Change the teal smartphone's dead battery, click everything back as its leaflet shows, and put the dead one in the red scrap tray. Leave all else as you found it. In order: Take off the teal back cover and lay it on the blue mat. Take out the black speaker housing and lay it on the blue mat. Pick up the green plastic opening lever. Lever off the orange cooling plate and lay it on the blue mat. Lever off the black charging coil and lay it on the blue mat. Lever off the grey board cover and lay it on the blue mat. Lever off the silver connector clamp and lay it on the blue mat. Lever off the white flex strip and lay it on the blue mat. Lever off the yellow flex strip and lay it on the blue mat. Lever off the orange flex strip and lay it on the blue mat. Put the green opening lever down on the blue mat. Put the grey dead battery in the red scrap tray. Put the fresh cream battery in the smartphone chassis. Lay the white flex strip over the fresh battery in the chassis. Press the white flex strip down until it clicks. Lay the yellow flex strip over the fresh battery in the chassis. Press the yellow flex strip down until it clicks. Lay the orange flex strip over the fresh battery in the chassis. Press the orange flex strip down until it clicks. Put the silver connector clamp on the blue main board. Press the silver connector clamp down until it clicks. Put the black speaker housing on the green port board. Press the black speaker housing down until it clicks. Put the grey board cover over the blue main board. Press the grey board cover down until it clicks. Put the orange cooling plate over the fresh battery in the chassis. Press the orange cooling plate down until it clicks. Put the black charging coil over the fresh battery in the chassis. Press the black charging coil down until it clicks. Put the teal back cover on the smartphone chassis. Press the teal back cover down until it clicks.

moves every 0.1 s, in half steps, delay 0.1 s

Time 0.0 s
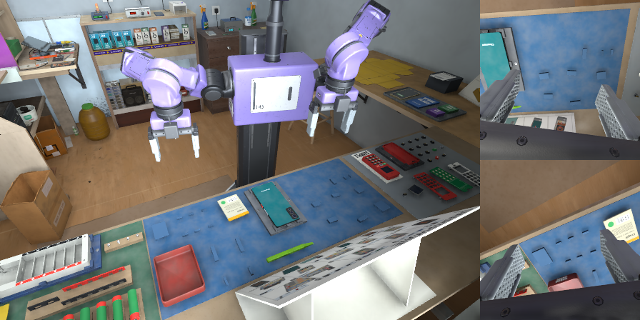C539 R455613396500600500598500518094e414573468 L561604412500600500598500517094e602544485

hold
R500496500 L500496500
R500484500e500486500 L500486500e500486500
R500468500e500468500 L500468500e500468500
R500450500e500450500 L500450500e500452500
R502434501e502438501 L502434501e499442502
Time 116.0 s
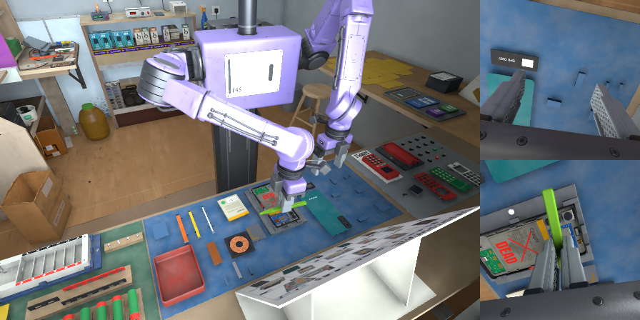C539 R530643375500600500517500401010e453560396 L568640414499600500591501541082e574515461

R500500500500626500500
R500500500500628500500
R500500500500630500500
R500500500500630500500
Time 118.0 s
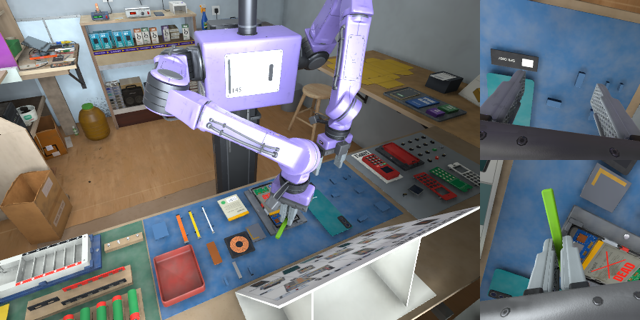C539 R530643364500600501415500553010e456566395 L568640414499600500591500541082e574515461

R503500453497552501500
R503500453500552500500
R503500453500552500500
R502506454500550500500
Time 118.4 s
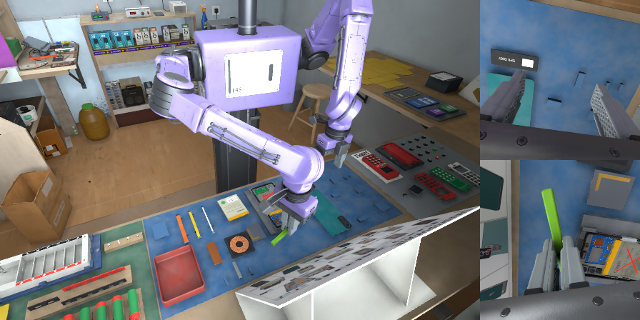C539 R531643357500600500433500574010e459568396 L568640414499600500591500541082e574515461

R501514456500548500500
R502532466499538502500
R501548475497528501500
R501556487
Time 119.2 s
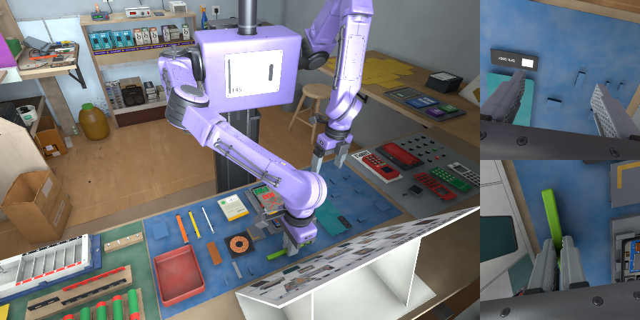C539 R531654348500600500460500592011e466577397 L568640414499600500591500541082e574515461

hold
hold
hold
hold
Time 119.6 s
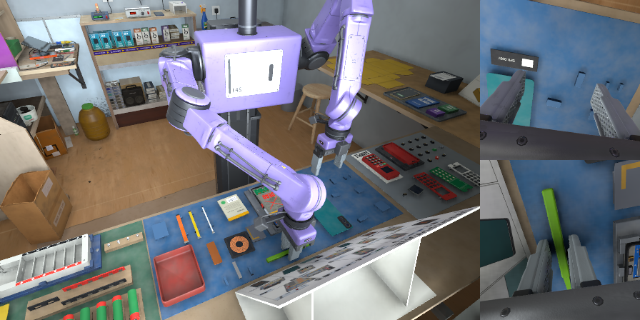C539 R531655348500600500460500592024e467577397 L568640414499600500591500541082e574515461

R500496500
R500490500
R500474500
R499458502501500498508
R495446516
R492444537500500500523
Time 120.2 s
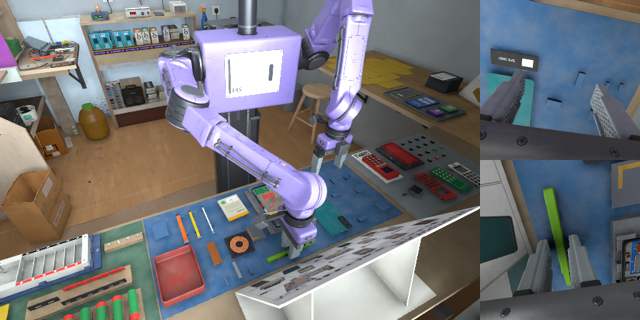C539 R531651348500600500460500592032e465574397 L568640414499600500591500541082e574515461

R483458571
R477474601500500500519
R470488624
R468496637502498501517
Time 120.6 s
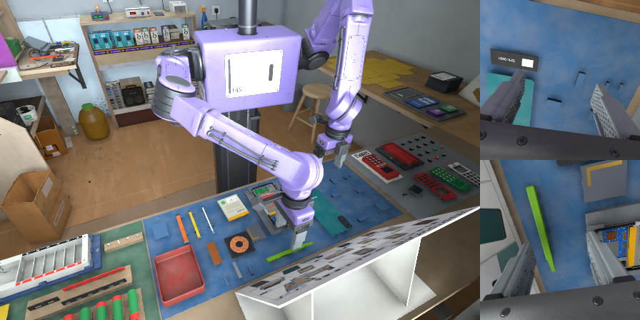C539 R529645356500600499460501592068e458569395 L568640414499600500591501541082e574516461

R465500640e434470501
R469502635502498501506
R473504612 L500500500
R480504584
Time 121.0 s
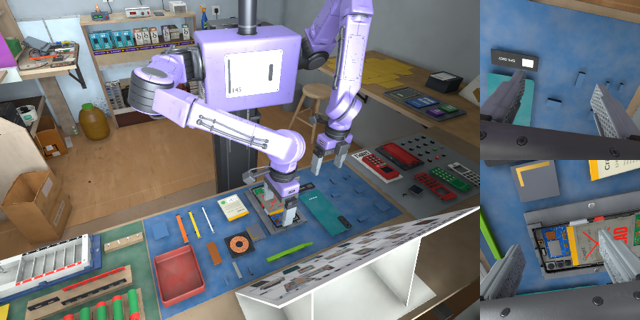C539 R524644379500600499459501591091e444563395 L568640414499600500591501541082e574515461

R488502551
hold
hold
hold
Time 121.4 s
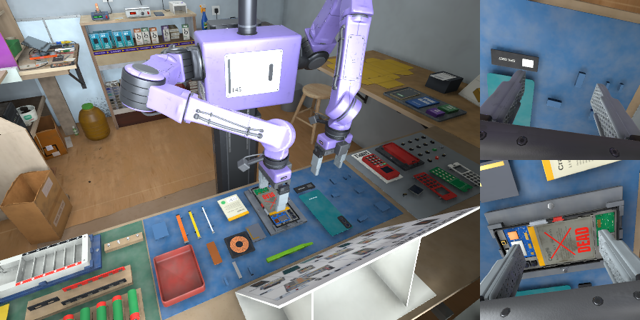C539 R522645387500600499459501591091e442563395 L568640414499600500591500541082e574515461

hold
R503508502
R507516504
R510528506
R510532506
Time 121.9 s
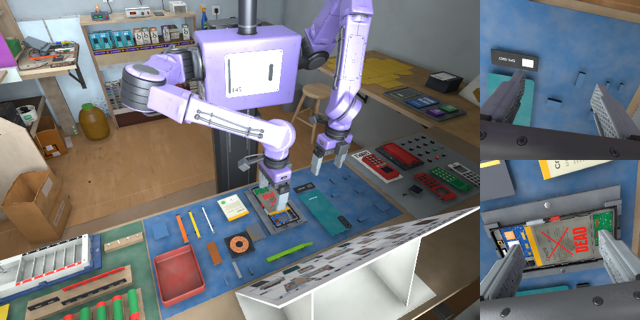C539 R522645388500600500459500591091e443563395 L568640414499600500591500541082e574515461

R509532505
R505526503
R502518501500498500500
R500512500
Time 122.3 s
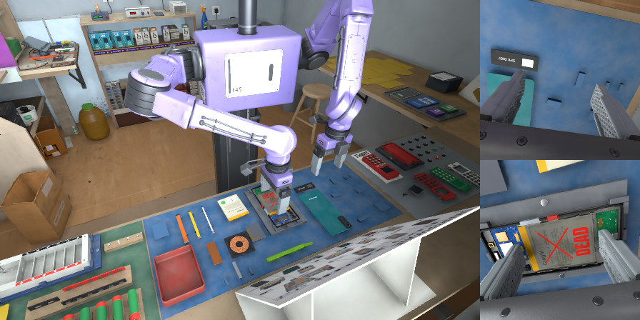C539 R524650388500600500459500591091e445566395 L568640414499600500591500541082e574515461

hold
hold
R500502500500500500489
hold
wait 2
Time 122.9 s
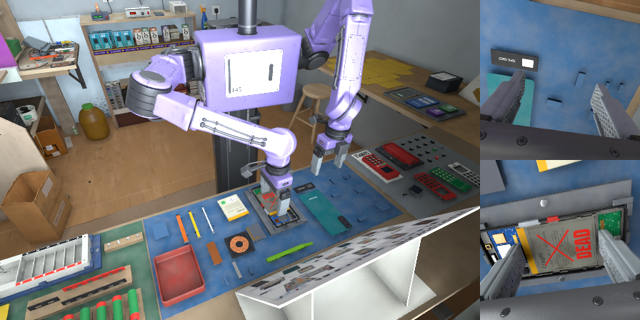C539 R524651388500600500459500591091e445567395 L568640414499600500591500541082e574515461

hold
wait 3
R499498502
R499492502
R498478499
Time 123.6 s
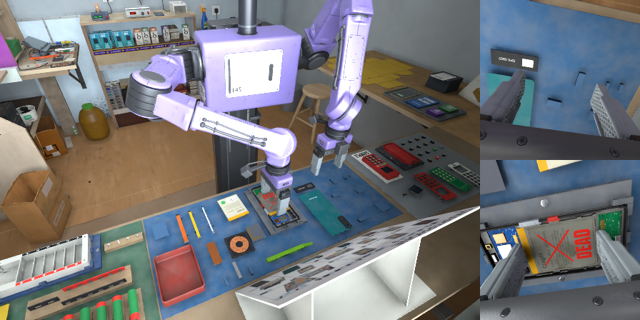C539 R524651388500600500459500591085e445566395 L568640414499600500591500541082e574515461

R496464495
R482456483
R464456467
R439468445
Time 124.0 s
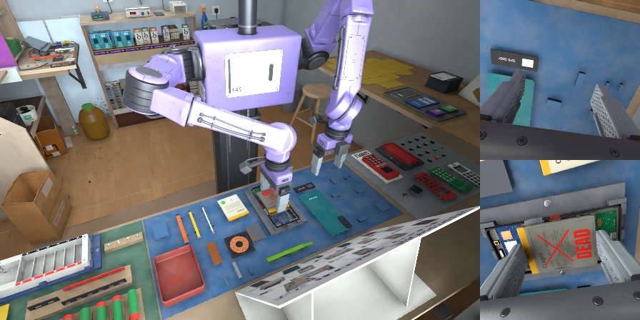C539 R522646387500600500459500591085e443563395 L568640414499600500591501541082e574515461

R419480429
R404492415
R397496411
R395498407
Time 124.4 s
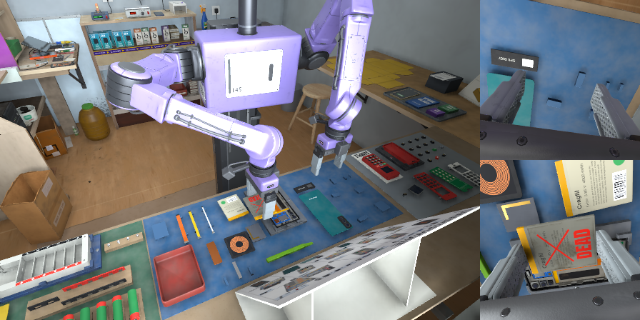C539 R508643375500600500459500591085e432562397 L568640414499600500591501541082e574515461

R395500407
R395500407
R395500407
R393500406
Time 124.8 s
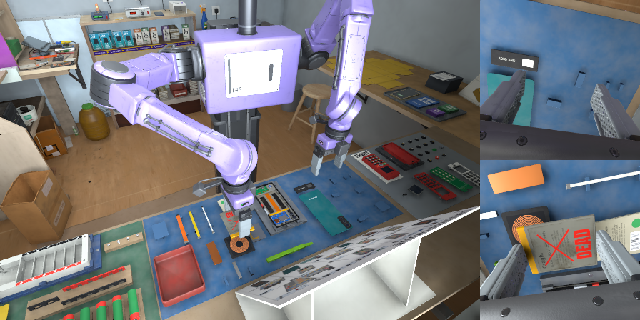C539 R494643362500600500459500591085e424562399 L568640414499600500591501541082e574515461

R394500404
R394500404
R395500407
R398500409
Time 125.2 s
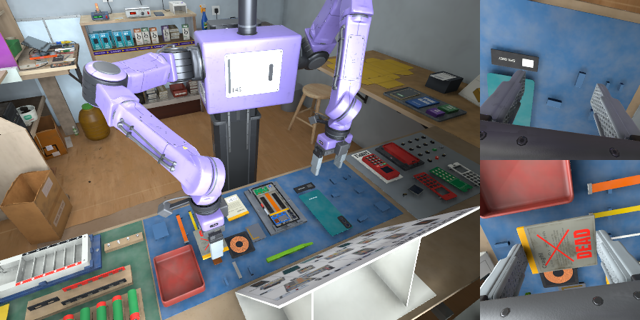C539 R478643347500600500459500591085e419563401 L568640414499600500591500541082e574515461

R404500415
R421500430
R440498448
R465498470
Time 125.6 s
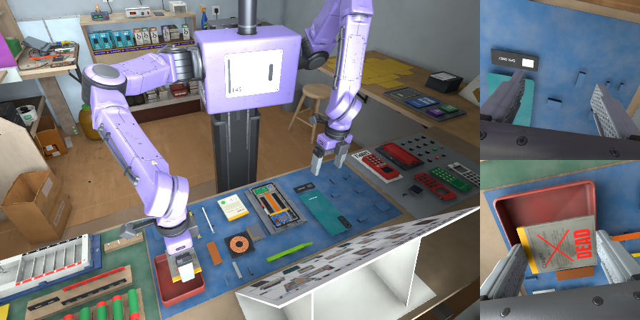C539 R464643334500600500459500591085e418565401 L568640414499600500591500541082e574515461

hold
hold
hold
hold
R504510500
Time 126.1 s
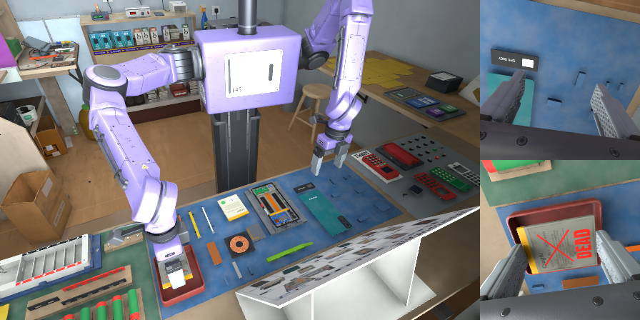C539 R461643332500600500459500591085e418566401 L568640414499600500591500541082e574515461

R507520500
R509536501
R508544498
R505546499
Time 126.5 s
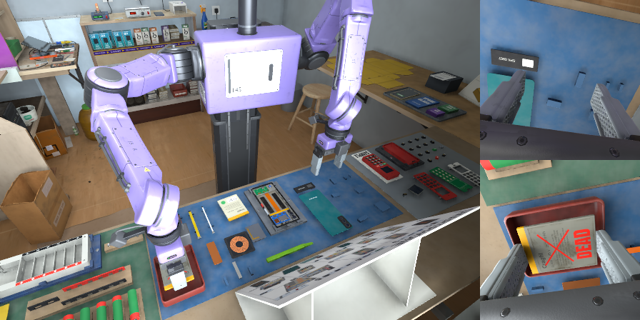C539 R462647332500600500459500591085e419568400 L568640414499600500591500541082e574515461

R504540500
R502528501
R502518501500500500510
R500508500500500500504
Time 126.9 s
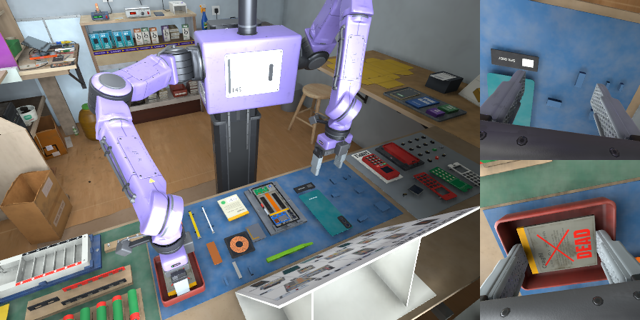C539 R462653332500600500459500591085e421570399 L568640414499600500591500541082e574515461

hold
hold
hold
hold
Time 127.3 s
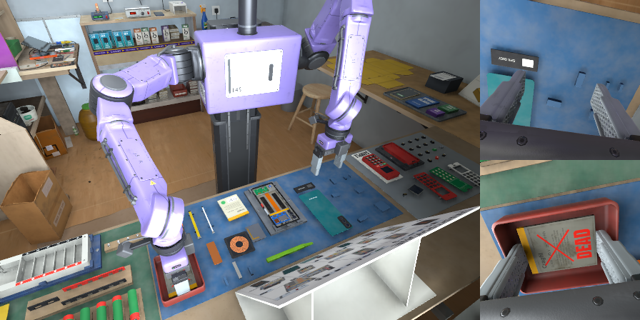C539 R462653331500600500459500591089e421571399 L568640414499600500591500541082e574515461

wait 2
R500496500
R500490500
R500476500
R501462503
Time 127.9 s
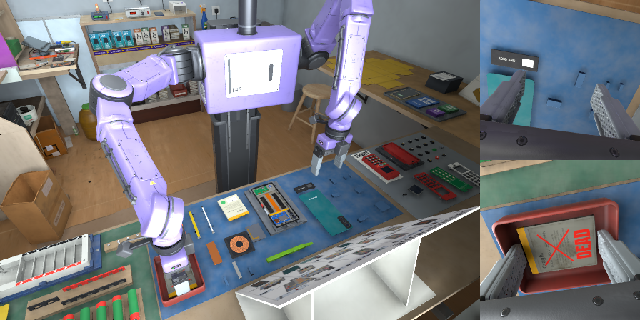C539 R462653331500600500459500591089e421570399 L568640414499600500591500541082e574515461

R508448514
R517444531
R533456557
R548472584502498501500
